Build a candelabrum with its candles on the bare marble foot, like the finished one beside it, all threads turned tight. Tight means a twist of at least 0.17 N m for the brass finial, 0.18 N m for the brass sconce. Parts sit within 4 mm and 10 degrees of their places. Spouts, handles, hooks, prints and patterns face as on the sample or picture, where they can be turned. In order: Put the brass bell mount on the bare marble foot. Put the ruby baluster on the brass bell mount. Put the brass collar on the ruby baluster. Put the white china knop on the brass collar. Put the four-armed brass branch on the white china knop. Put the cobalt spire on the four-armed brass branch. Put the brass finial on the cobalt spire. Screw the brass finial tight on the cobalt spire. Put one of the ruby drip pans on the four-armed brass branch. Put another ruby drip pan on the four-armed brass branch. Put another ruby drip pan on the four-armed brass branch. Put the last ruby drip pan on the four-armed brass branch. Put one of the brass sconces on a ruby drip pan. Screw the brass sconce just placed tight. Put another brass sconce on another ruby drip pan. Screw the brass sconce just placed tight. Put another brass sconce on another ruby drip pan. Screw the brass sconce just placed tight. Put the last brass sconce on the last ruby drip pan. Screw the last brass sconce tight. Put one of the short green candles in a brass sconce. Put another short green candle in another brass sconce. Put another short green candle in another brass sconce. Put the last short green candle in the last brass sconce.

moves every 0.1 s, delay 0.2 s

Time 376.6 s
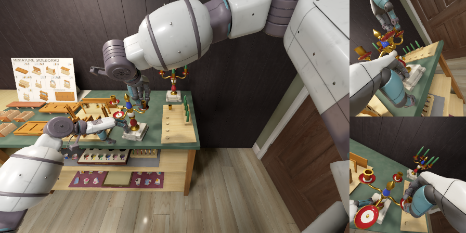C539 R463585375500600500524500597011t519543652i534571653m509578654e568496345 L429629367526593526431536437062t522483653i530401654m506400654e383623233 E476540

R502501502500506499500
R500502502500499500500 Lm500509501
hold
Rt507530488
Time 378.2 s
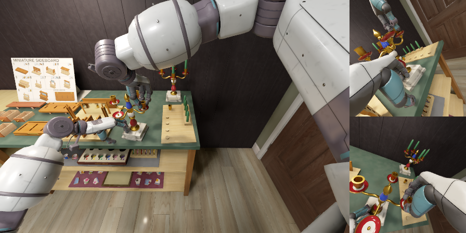C539 R463585375500600500544500590011t519543652i534571653m510578654e561496346 L429629367526593526431537437061t522483653i530401654m506401654e383623233 E476540

Rt499500500i501500500m501500500
Rt499500500i500500499m501501500
Rt499500500i499500500m500501500
R502501502t500500499i499500500m500502500 Lm500509501
R501495502t500499499i499501500m500503500
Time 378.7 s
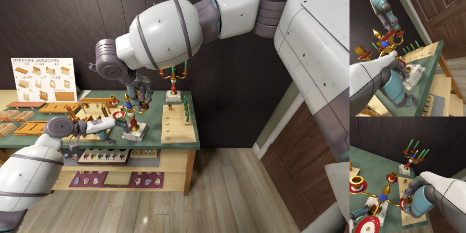C539 R464585375500600500545500589015t519540653i535573654m510579654e562496346 L429629367526593526431536437061t522483653i530401654m506401654e383623233 E476540

R501489501t500495499i499506499m500506500
R500489501t501493500i499509500
Rt502493500i499509500
Rt502497500m499500500 Lm500509501
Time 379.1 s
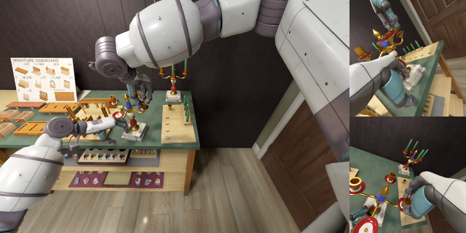C539 R464582375500600500545500589022t519537653i534577654m510582654e562496345 L429629367526593526431536437061t522483653i530401654m506401654e383623233 E476540

Rt501500500i500501500m500498500
hold
Rt500501501m500499500
R500500503 Lm500509501
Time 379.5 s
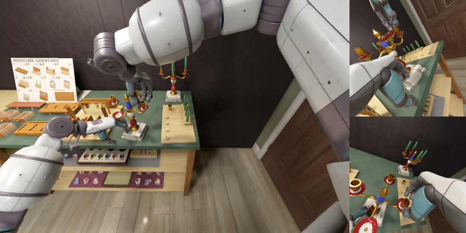C539 R464581375500600500545500589033t521531653i533585654m509585654e562495345 L429629367526593526431536437061t522483653i530401654m506401654e383623233 E476540

R501488506e502491496
R503477512e506487494
R509476526499499500500e514491495
R517487540499496500500e521501498
R520504548500490500500 Lm501509501
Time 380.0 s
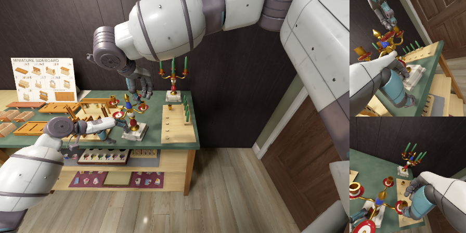C539 R465576377500600500545500589031t521532653i534584654m509583654e563492344 L429629367526593526431536437061t522483653i530401654m506401654e383623233 E476540

R518518547500484500500
R515527540500481500500
R512529535501480500500e527520503
R510529531501480501500e525519502
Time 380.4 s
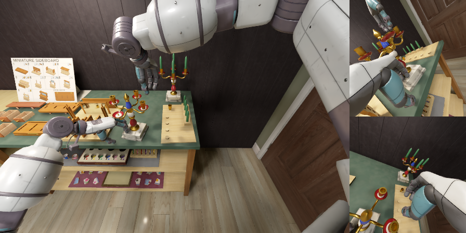C539 R472574392500600499534501594031t521532653i534584654m509583654e573495344 L429629367526593526431536437061t522483653i530401654m506401655e382623233 E476540

R510529530501479501500e523520502
R511530531500480501500e523522502
R511531531500480501500e521524502
R510531531500480501500e518524502 Lm500509500
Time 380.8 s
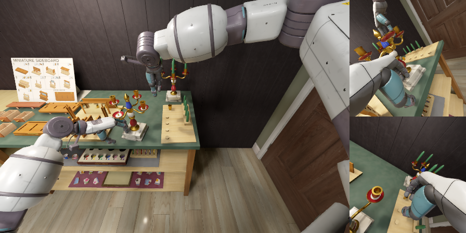C539 R477585405501600499507501600031t521532653i534584654m509583654e582503346 L429629367526593526431536437061t522483653i530401654m506401655e383623233 E476540

R511532531501479501500e516524502
R513534534501480501500e514524502
R516539535500481501500e512525502
R519542536500485501500e507525503
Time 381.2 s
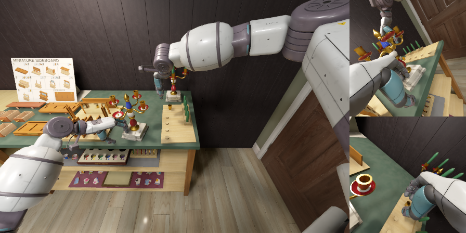C539 R481596417501600499479501598031t521532653i534584654m509583654e589512346 L429629367526593526431536437061t522483653i530401654m506401655e382623233 E476540

R520542535500489501500
R519538528
R515529521
R508517512 L500516500m501508501
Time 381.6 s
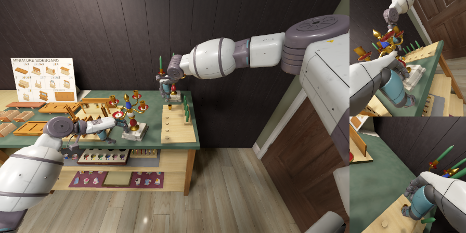C539 R489611430501600499458501591031t521532653i534584654m509583654e592521347 L429629367526593526431536437061t522483653i530401654m505401654e382623233 E476540

R502508505
hold
hold
R499502502500499500500
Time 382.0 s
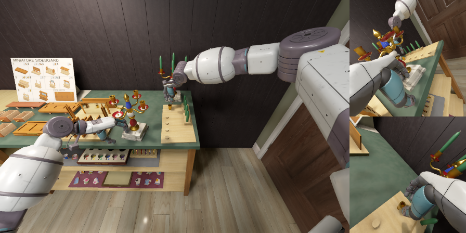C539 R493618435500600499457501590031t521532653i534584654m509583654e592526348 L429629367526593526431536437061t522483653i530401654m506401654e382622233 E476540

hold
R499502502500500500500
hold
hold
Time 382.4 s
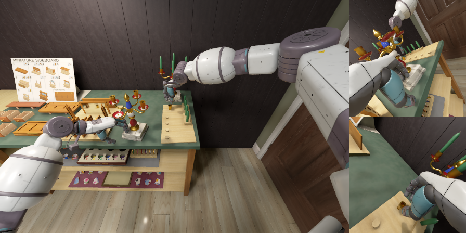C539 R493618435500600499456501590031t521532653i534584654m509583654e593527348 L429629367526593526431536437061t522483653i530401654m506401655e382622233 E476540

L501516500
hold
Lm500508500
R500503502
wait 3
R499510501
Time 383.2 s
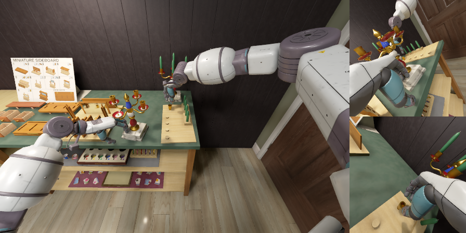C539 R493619436500600500456500590031t521532653i534584654m509583654e593527348 L429629367526593526431536437061t522483653i530401654m506401654e382622233 E476540

R498519501e495504502
R499526502 Lm500509501
R498525502
R499524501
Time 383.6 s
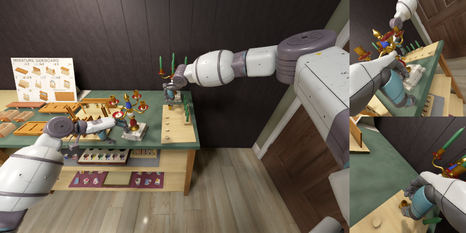C539 R493623435500600500456500590031t521532653i534584654m509583654e592528348 L429629367525593526431536437061t522483653i530401654m506401654e382623233 E476540

R499518501
R500511502
hold
R499502502
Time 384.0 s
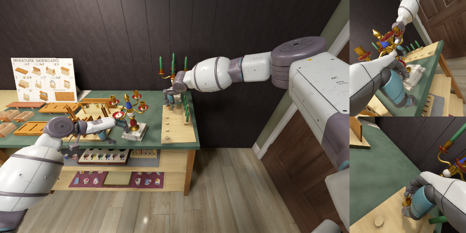C539 R493631435500600499456500590031t521532653i534584654m509583654e590532349 L429629367526593526431536437061t522483653i530401654m505401654e382623233 E476540

Rt500502500m500498500
Rt500506500i500497501m500495500
Lm501509501
Rt500506500i500496500m500495500
Rt500505500i500494500m500495500
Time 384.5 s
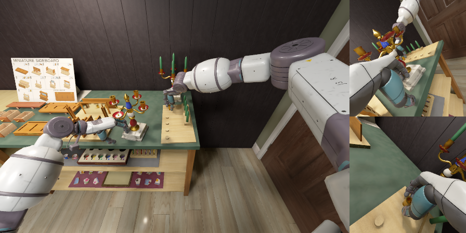C539 R493631436500600500456500590030t521533654i534584654m509582654e590533349 L429629367526593526431536437061t522483653i530401654m505401654e383623233 E476540

Rt500505500i500494500m500495500
Rt500500499i500495500m500500499
Rt500500499m500501499
R499502502t501507498i499497499m500496499
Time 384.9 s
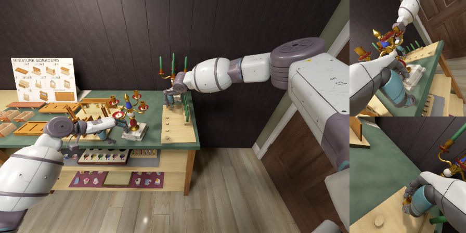C539 R493631436500600500456500590017t521540654i534577655m509576655e590533349 L429629367526593526431536437061t522483653i530401654m506401654e383623233 E476540

Rt501513497i499495498m500494498
Rt501511498i499497499m500495499
Rt501511497i499495498m500495498
hold
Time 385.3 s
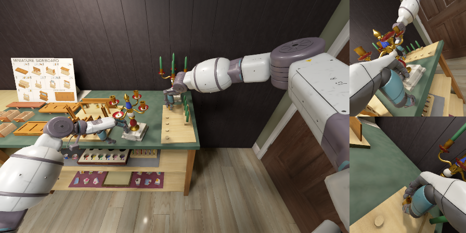C539 R493631436500600500456500590015t521540653i534576655m509576654e590533349 L429629367526593526431536437061t522483653i530401654m506401654e382623233 E476540

hold
R499492501
R498480500e503487498
R496465498t501511497m499494498e504479497
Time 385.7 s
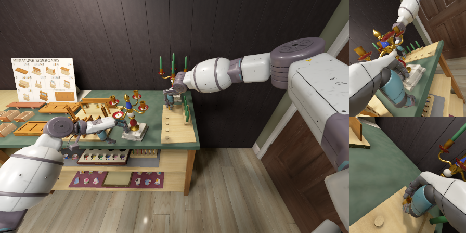C539 R493631436500600500456500590014t522541653i533576654m509576654e590533349 L429629367526593526431536437061t522483653i530401654m506401654e382623233 E476540

R491458492 Lm500508501
R483455484500499500500t501513497i499494499
R477456475500496500500t501514496i499493498m500493497e504477495
R475460468499491499500e503477495
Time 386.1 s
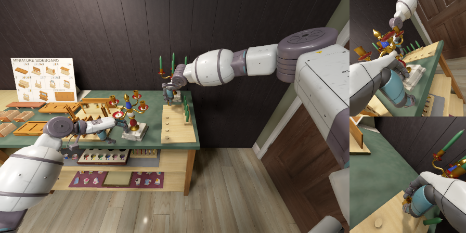C539 R492619434500600500456500590014t522541653i533576654m509575654e592526348 L429629367526593526431536437061t522483653i530401654m506401654e382623233 E476540

R475463465499486499500t501514496e506480494
R476466465499482500500e506486495
R479469466499480500500e507489495
R480471466499480500500e507490495
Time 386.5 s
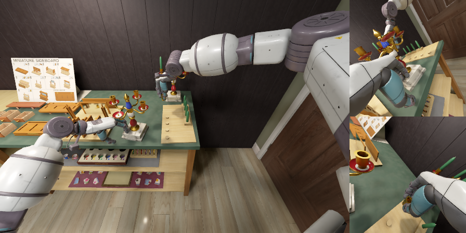C539 R482602422500600500447500585014t522541653i534576655m509575654e594517346 L429629367526593526431536437061t522483653i530401654m506401655e383623233 E476540

R480471467499479500500
R480473467499479500500
R480474467499479500500
R480475468499480500500
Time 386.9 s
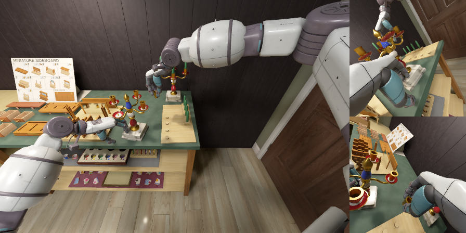C539 R474588407500600501426500567014t522541653i534576655m509575654e597513344 L429629367526593526431536437061t522483653i530401654m506401655e382623233 E476540

R480476468498480500500e497496500
R480479467498479500500e495497501
R480482467499479500500e493498502
R480490467499479500500
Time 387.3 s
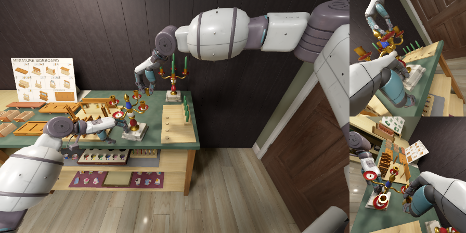C539 R467577393501600501410500544014t522541653i534576655m509575654e597511344 L429629367526593526431536437061t522483653i530401654m506401655e382623233 E476540

R478497467499480500500
R471506465498482500500e481507508
R463511464499485500500e471505510
R457513467499491500500e465501510
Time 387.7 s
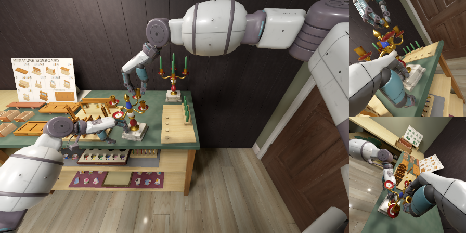C539 R459572379501600501401500516014t522541653i534576655m509575654e593512345 L429629367526593526431536437061t522483653i530401654m506401655e382623233 E476540

R457513474e465497508
R467514482e473496505 Lm500508500
R480517490t500514496m499492497
R491512497
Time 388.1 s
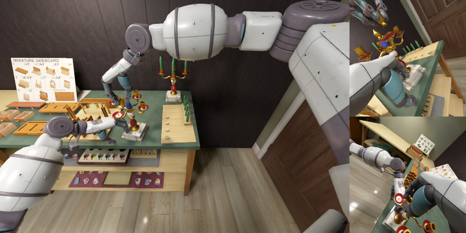C539 R444575365501600500400501502014t522541653i534576655m509575654e581512348 L429629367526593526431536437061t522483653i530401654m506401655e383623233 E476540

hold
hold
hold
hold
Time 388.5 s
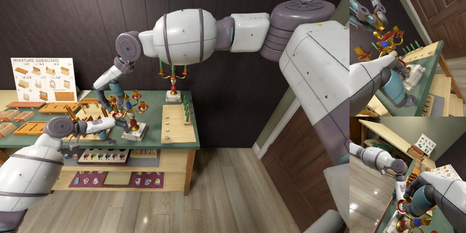C539 R438580361501600500400501502014t521541653i534576655m508575654e576512349 L429629367526593526431536437061t522483653i530401654m506401654e382623233 E476540

R499503503
R500505503 Lm501508501
R500507503
R500508503
R500507503
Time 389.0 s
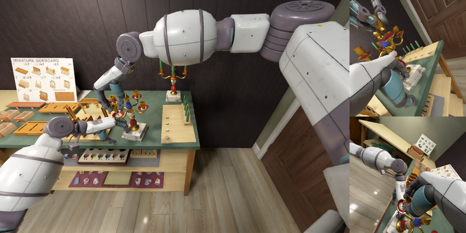C539 R438580362500600500400500502014t521541653i534576655m508575654e576513349 L429629367526593526431536437061t522483653i530401654m506401654e382623233 E476540

R500506503
R499505502 Lm500509502
R499506502
R499506502
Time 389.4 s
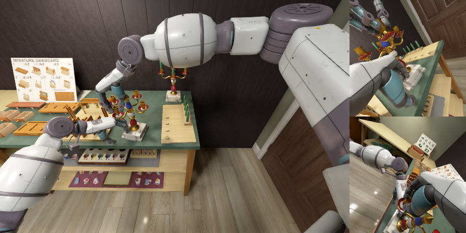C539 R439582362500600500400500502014t521541653i534576655m508575654e576514350 L429629367526593526431536437061t522483653i530401654m506401654e383623233 E476540

Lm500508501
R499504502
R499504502
hold
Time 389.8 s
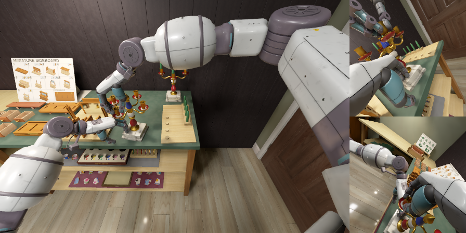C539 R439584362500600500400500502014t521541653i534576655m508575654e576515350 L429629367526593526431536437061t522483653i530401654m506401655e382623233 E476540

R499503503
Lm501508500
hold
R499502503
Rt500514496m500492496
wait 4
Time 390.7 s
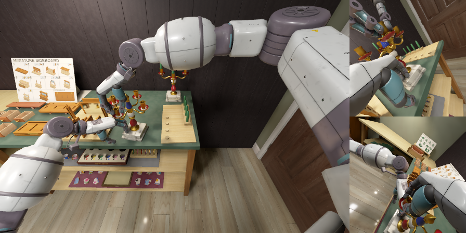C539 R439584362500600500400500502013t521541653i534576654m508575654e576515350 L429629367526593526431536437061t522483653i530401654m506401655e383623233 E476540

R498502502t500516495i499493498m500491496
R497502502500501500500
R497502502500510500500 Lm500508500
R498502502499521500500
R499501501500528500500
R499502501500531500500
R499502501500532500500
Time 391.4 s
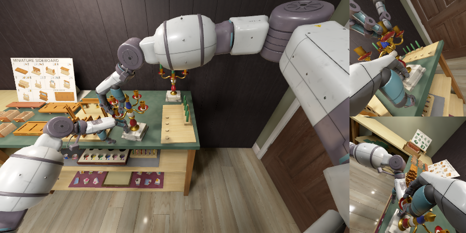C539 R438584362500600500401500516013t521541653i534575654m509574654e576511349 L429629367526593526431536437061t522483653i530401654m506401654e382623233 E476540

R498502502500534500500
R498502502500537499500
R498502502500540499500
R498502501500544499500e462483497 Lm501508501
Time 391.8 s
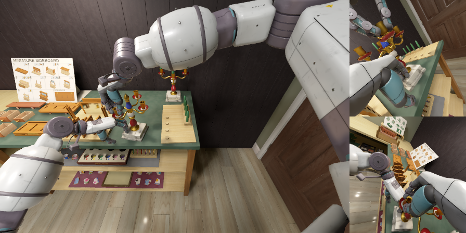C539 R438584362500600499418500557013t521541653i534575654m509575654e573503347 L429629367525593526431536437061t522483653i530401654m506401654e382623233 E476540

R498502502501548499500
R498502502501550498500e446485495
R498502502500551498500
R498502502500551498500e443494493
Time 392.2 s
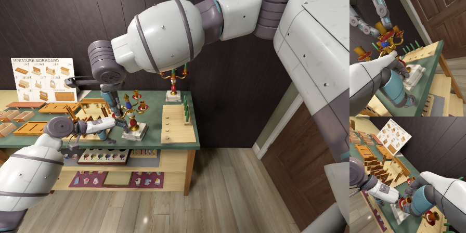C539 R438584362499600499464501593013t521541653i534575654m509574654e559497346 L429629367525593526431536437061t522483653i530401654m506401654e382623233 E476540

R499502502500547498500
R499502502500539498500e458499493 Lm500509501
R499502502500528498500
R499502502500514498500
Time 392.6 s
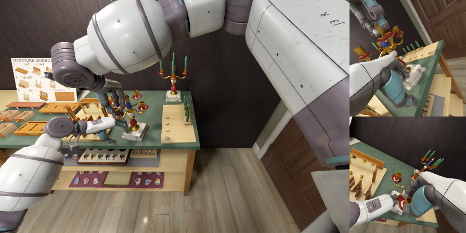C539 R438584362499600500532501595013t520541653i534575654m509574654e539495344 L429629367525593526431536437061t522483653i530401654m506401654e383623233 E476540

hold
hold
R500503502499500500500t501510498i499497499m500495498
R500503502499499500500t500502500i500499500m500499500
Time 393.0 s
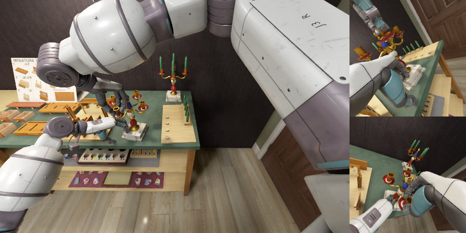C539 R438584362500600500554500584013t520541653i534575654m509574654e532495343 L429629367526593526431536437061t522483653i530401654m506401654e383623233 E476540

R500503502499489500500t500499500i500501500m500501500
R499503502500477500500
R500503502500463500500t500499500i500501500m500501500e535498505
R500502502500454500500i500501500m500502500e546498505
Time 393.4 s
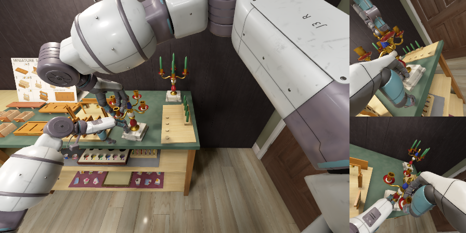C539 R438584362500600500550500587016t520539654i534576655m509575654e533495343 L429629367526593526431536437061t522483653i530401654m506401654e383623233 E476540

R500502502499449501500t500497500i500503500m500504500
R500502502499448501500t500497499e558510507
R500501502499448501500t500498499m500503500
R500501502499449501500m500501500e552516504 Lm501509501
